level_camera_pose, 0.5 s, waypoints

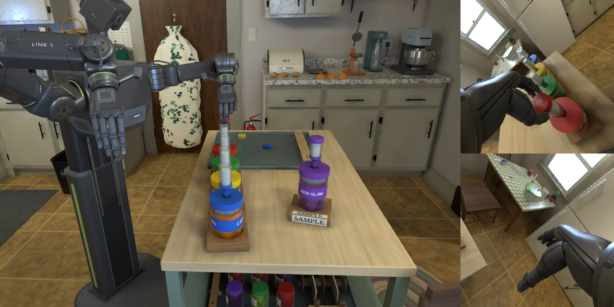R -248 262 687, 0 100 0, 32 0 -95, 81, tips 13 -10 103, 18 89 104, 3 90 105, -11 90 102, -24 88 86. L -30 349 1118, 0 100 0, -3 0 100, 34, tips 12 -15 104, 20 -62 105, 5 -61 105, -8 -35 48, -18 -34 43. Base. Camera 1447, -1 39 92, 100 2 0
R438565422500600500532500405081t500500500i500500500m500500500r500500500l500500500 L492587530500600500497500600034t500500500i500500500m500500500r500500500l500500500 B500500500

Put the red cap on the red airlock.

R438565422500600500534500406081 L492590530499600494497506600019t502483497i499509499m500508498r500500501
